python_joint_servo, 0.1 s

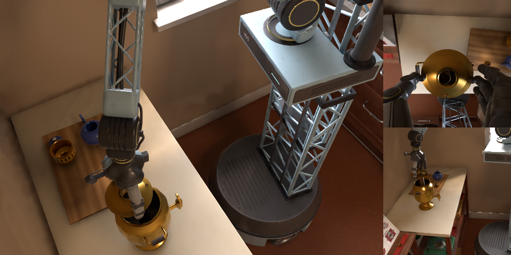R joints 6 49 42 104 126 -43 -31, 685 276 1122, 11 -1 -99, 14 -99 3, 126, tips 0 -75 177, 30 79 178, 0 74 179, -30 79 178. Torso joints 758. Camera 646 802 2077, -17 -56 -81, -94 34 -4
arm.servo_j([0.098, 0.854, 0.733, 1.824, 2.200, -0.747, -0.544])
arm.gripper.move(0.126)
arm.move_thumb(0.000, -0.075, 0.177)
arm.move_index(0.030, 0.079, 0.178)
arm.move_middle(0.000, 0.074, 0.179)
arm.move_ring(-0.030, 0.079, 0.178)
torso.move(0.758)

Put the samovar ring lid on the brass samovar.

arm.servo_j([0.092, 0.854, 0.736, 1.828, 2.200, -0.745, -0.535])
arm.gripper.move(0.112)
arm.move_thumb(0.000, -0.055, 0.179)
arm.move_middle(0.000, 0.048, 0.181)
